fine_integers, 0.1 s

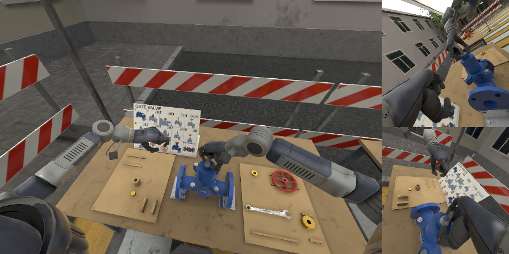R 428 0 1002, -19 16 -97, 65 76 0, 18, tips 17 24 106, 17 71 107, 6 44 74, -10 40 66, -22 39 59. L 479 202 997, 17 -42 -89, -33 83 -45, 13, tips 18 -27 107, 17 -67 107, 6 -43 74, -10 -40 66, -22 -39 59. Base. Camera 114 14 1514, 70 12 -70, 17 -99 0
42824,-19,100201,-9989,-27313,-1227,1847,1708,2365,10588,1681,7057,10749,625,4368,7407,-982,4001,6579,-2163,3911,5946,47851,20155,99745,-5546,29211,-7014,1331,1758,-2675,10665,1728,-6687,10744,626,-4326,7421,-988,-4011,6599,-2154,-3918,5939,0,0,0

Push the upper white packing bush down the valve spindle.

42850,-24,100102,-9995,-27308,-1227,1928,1667,2309,10613,1649,7096,10710,625,4369,7351,-987,4010,6502,-2073,3942,5915,47859,20132,99749,-5546,29214,-7004,1341,1758,-2657,10668,1706,-6674,10734,624,-4329,7433,-992,-4018,6550,-2155,-3874,5901,14,8,2
